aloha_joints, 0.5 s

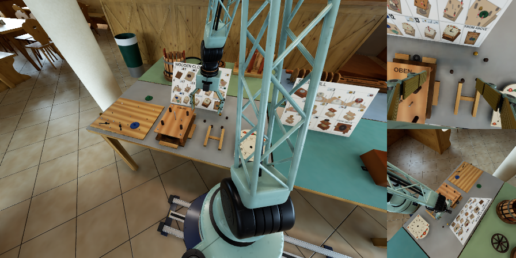R joints 22 25 128 0 28 24, 554 -210 111, -1 0 -100, -72 -69 0, 152. Torso joints 36. Base. Head -30 50. Camera 46 172 671, 55 -32 -77, -50 -87 0
[0.381, 0.430, 2.236, 0.001, 0.483, 0.425, 0.86, 0.036, 0.000, 0.000, 0.000, -0.520, 0.881]

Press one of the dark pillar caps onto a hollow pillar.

[0.378, 0.476, 2.260, -0.009, 0.408, 0.436, 0.44, 0.036, 0.000, 0.000, 0.000, -0.520, 0.881]
